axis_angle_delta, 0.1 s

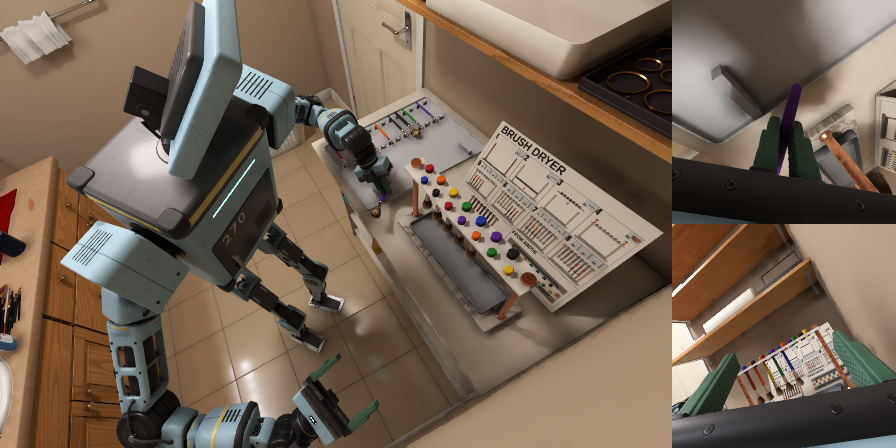R 506 -249 222, 51 73 45, 86 -41 -31, 99. L 349 332 53, 45 -14 -88, 89 15 43, 11. Base. Camera 632 -273 906, -38 42 -82, 89 41 -20

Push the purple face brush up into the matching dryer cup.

right position: 0.0 0.0 0.0
left position: 4.1 -5.0 0.7; rotation: 0.46 -0.76 -0.46 14.0; gripper: 0.0
base: 0.0 0.0 0.0
